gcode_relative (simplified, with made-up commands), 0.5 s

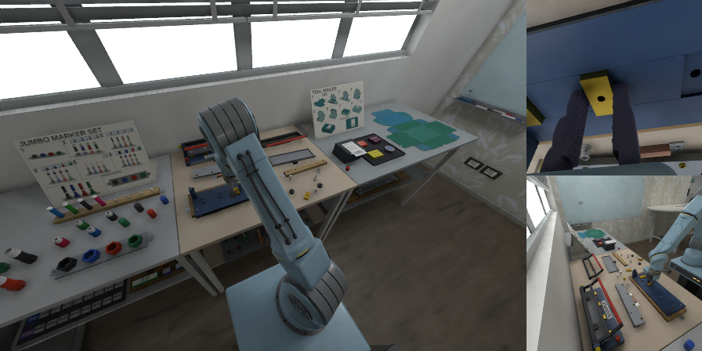R 544 71 35, 0 -1 -100, 1 100 -1, 24. Head -23 46. Camera 14 153 669, 64 -28 -72, -40 -92 0

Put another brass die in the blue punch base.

G91 G1 X-1.7 Y-0.9 Z19.5 A0.0 B0.0 C-0.3 S28.9
